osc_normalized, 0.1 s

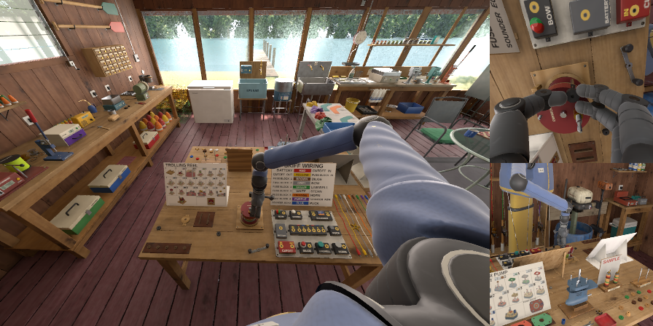R 636 -314 106, 0 0 -100, -80 61 0, 13, tips 0 -18 158, 15 17 159, -15 17 160. Base. Camera 136 -40 937, 72 -28 -63, -37 -93 0

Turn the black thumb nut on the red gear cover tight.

[0.005, 0.000, 0.005, 0.002, 0.000, 0.097, 0.79, 0.000, -0.007, 0.000, 0.000, 0.006, -0.001, 0.000, 0.006, 0.000, 0.000, 0.000, 0.000]
